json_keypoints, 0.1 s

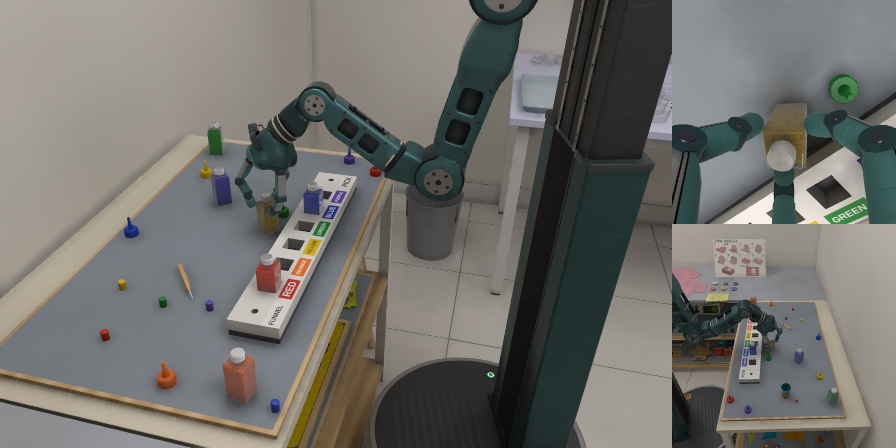R 486 -75 75, 17 0 -99, -98 -1 -17, 39, tips 0 -28 153, 24 14 153, -23 13 153. Base. Camera 350 1000 706, 0 -84 -54, -100 1 -1
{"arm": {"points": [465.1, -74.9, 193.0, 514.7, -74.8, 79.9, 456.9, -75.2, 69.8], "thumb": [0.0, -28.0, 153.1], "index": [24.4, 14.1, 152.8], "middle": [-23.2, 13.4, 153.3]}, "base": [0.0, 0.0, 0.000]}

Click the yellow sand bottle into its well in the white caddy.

{"arm": {"points": [465.2, -74.9, 202.0, 506.7, -74.9, 87.4, 464.9, -75.1, 80.1], "thumb": [0.0, -17.0, 149.0], "index": [11.4, 7.1, 147.8], "middle": [-10.2, 5.4, 147.3]}, "base": [-0.2, 0.0, 0.000]}
